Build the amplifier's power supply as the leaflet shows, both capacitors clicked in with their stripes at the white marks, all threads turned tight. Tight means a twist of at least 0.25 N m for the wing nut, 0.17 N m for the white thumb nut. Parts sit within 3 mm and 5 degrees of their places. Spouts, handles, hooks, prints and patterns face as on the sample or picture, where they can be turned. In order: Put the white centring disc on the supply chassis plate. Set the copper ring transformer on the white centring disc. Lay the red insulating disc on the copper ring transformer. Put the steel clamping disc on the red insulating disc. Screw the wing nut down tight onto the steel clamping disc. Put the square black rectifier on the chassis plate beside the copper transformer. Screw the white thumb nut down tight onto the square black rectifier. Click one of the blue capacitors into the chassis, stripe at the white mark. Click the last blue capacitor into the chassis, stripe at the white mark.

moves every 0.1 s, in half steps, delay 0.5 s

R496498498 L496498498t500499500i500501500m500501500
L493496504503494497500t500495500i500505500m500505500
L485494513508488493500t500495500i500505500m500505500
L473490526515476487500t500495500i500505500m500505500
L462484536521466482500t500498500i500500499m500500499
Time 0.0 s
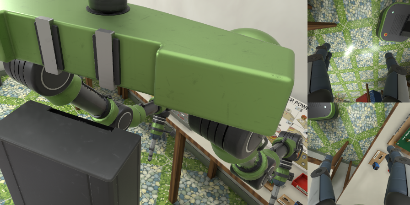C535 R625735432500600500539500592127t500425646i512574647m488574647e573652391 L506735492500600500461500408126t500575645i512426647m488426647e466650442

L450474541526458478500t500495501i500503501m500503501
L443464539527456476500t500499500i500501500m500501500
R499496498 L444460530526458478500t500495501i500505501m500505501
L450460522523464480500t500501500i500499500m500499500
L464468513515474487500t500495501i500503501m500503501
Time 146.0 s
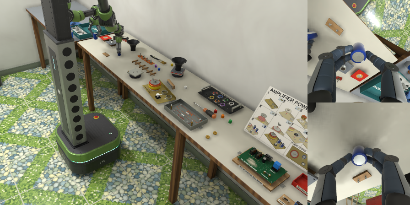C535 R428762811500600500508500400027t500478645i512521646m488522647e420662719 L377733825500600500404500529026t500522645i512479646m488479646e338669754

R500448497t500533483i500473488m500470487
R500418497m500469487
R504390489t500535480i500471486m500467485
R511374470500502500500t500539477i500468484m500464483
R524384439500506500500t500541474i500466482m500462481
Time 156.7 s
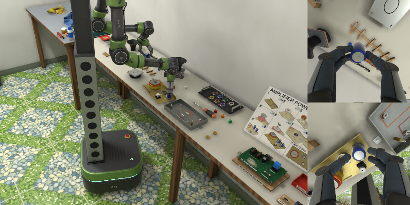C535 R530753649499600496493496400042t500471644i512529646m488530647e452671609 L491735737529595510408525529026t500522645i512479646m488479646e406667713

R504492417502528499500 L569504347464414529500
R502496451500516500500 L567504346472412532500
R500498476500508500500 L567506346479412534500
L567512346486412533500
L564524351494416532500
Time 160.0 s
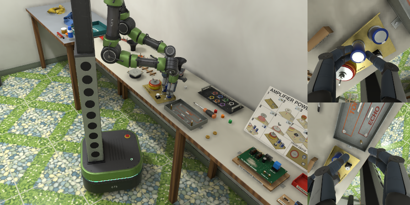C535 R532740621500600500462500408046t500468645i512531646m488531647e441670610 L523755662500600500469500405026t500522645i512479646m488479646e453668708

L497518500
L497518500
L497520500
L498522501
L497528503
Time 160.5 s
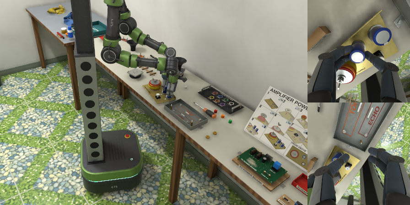C535 R532740621500600500462500408046t500468645i512531646m488531647e441670610 L523758662499600500468500405024t500520644i512479646m488479646e455667708

L497530503t500461475i500534484
L498530501
hold
hold
L497522503
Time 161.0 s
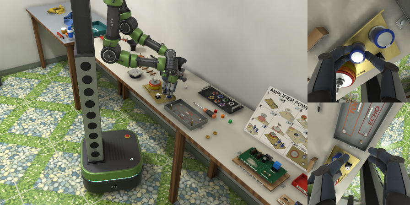C535 R532740621500600500462500408046t500468645i512531646m488531647e441670610 L523760662499600500468500405024t500520644i512479646m488479646e457667707

L498516504
L497508503
L498502501
L498498501
L498496501
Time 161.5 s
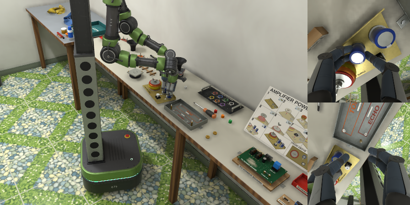C535 R532740621500600500462500408046t500468645i512531646m488531647e441670610 L523761662500600501468500405024t500520643i512479645m488479645e458666707

hold
hold
hold
L498496501
hold
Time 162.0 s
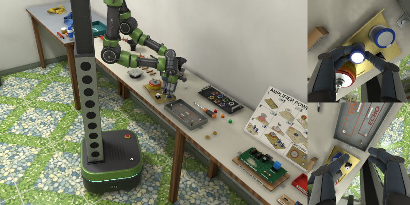C535 R532740621500600500462500408046t500468645i512531646m488531647e441670610 L523761662499600501468501405024t500520643i512479645m488479645e457667707

L498494501
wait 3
Lt500478490i500518494m500518494
Lt500500499i500501500m500501500
Lt500501500i500499500m500499500
Lt500502500i500498500m500498500
Lt500502500i500497500m500497500
Lt500506500i500493500m500494500
Lt500508501m500493500
Lt500506501
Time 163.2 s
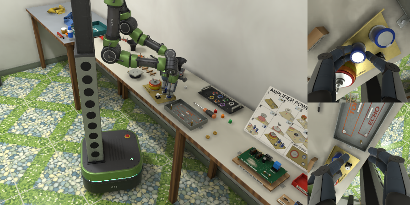C535 R532740621500600500462500408046t500468645i512531646m488531647e441670610 L523760662499600501468500405027t500523644i512478646m488478646e456667707

Lt500503501
Lt500501501
L498490501
L498476501
L497450503
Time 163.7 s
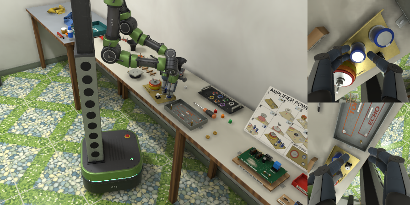C535 R532740621500600500462500408046t500468645i512531646m488531647e441670610 L523760662499600500468500405042t500530644i512471646m488471646e456667707

L493420504
L476402513t500509500i500491501m500492501
L450398531t500510500i500490501m500490501
L423410546m500492500
L407428557499500498500
L410450555
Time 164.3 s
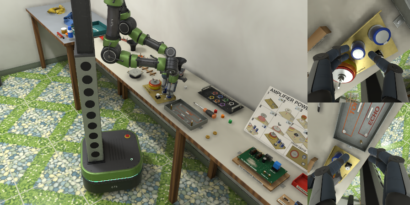C535 R532740621500600500462500408046t500468645i512531646m488531647e441670610 L523755662499600500468500405045t500532645i512470646m488469646e455667708

L425466544
L448480529
hold
hold
hold
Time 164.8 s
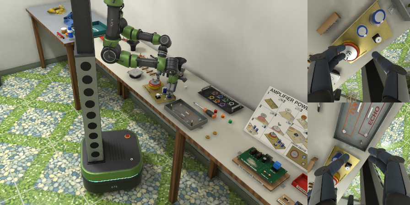C535 R532740621500600500462500408046t500468645i512531646m488531647e441670610 L512738669500600500468499405064t500541645i512460647m488460646e439671714

L498498501
hold
hold
hold
hold
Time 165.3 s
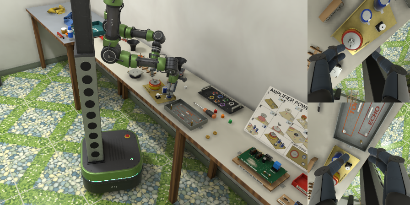C535 R532740621500600500462500408046t500468645i512531646m488531647e441670610 L504734674500600499468499405064t500541645i512460647m488460646e428671718

hold
hold
hold
hold
hold
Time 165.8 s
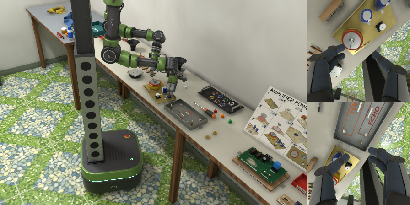C535 R532740621500600500462500408046t500468645i512531646m488531647e441670610 L504734674500600499468499405064t500541645i512460647m488460646e428671718

hold
hold
hold
hold
hold
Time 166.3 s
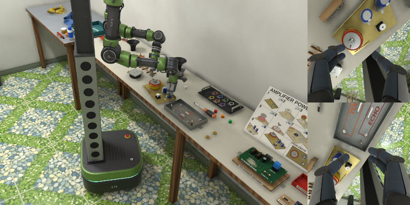C535 R532740621500600500462500408046t500468645i512531646m488531647e441670610 L504734674500600499468499405064t500541645i512460647m488460646e428671718

done
